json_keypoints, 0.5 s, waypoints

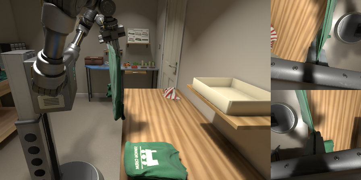R 388 -152 487, 25 21 -95, 97 1 26, 3. L 388 147 457, 25 -21 -95, -97 0 -26, 3. Base. Camera 264 -949 566, 26 90 -34, 96 -26 2
{"right": {"points": [357.9, -177.4, 600.2, 377.0, -152.3, 483.9, 398.8, -152.2, 489.7]}, "left": {"points": [357.4, 172.3, 570.7, 376.7, 147.4, 454.3, 398.8, 147.3, 460.2]}, "base": [0.0, 0.0, 0.000]}

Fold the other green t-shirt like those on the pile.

{"right": {"points": [364.2, -175.2, 523.6, 380.8, -152.3, 406.5, 400.3, -152.3, 411.0]}, "left": {"points": [367.6, 170.5, 492.4, 384.8, 147.9, 375.3, 404.3, 147.8, 379.9]}}
